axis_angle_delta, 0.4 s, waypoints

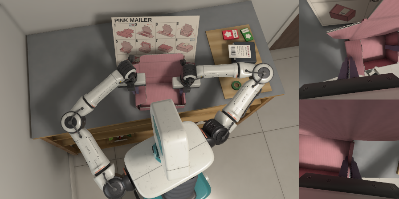R 318 -256 23, 0 0 -100, -42 -91 0, 9. L 414 -34 101, -4 -9 -99, -43 -90 10, 5. Base. Camera -39 131 1373, 28 -15 -95, -47 -88 0

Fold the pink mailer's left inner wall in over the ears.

right position: 0.1 0.0 -1.0; rotation: 0.07 0.56 -0.83 0.1; gripper: 0.0
left position: 0.1 0.1 -0.2; rotation: 0.82 0.56 -0.06 0.3; gripper: 6.1
base: 0.0 0.0 0.0
